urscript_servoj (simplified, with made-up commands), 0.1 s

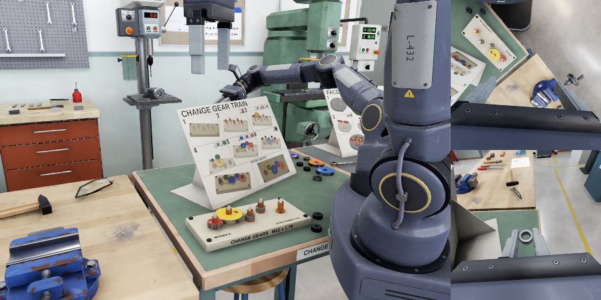R joints 53 55 47 44 5 71 93, 640 -447 223, 56 66 -50, 76 -64 0, 25. L joints -21 9 1 78 -19 100 20, 402 192 418, 0 0 -100, 0 100 0, 110. Torso joints 578. Base. Camera 177 770 449, 31 -91 -29, -95 -33 1
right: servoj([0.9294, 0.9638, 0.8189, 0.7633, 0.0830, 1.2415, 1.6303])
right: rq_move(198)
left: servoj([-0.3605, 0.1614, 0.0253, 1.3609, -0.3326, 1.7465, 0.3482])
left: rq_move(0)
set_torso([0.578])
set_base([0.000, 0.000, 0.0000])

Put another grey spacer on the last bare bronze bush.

right: servoj([0.9326, 0.8758, 0.8723, 0.8417, 0.0737, 1.2705, 1.6836])
right: rq_move(255)
left: servoj([-0.3612, 0.1618, 0.0256, 1.3567, -0.3327, 1.7501, 0.3479])
set_torso([0.577])
set_base([0.000, 0.000, 0.0003])
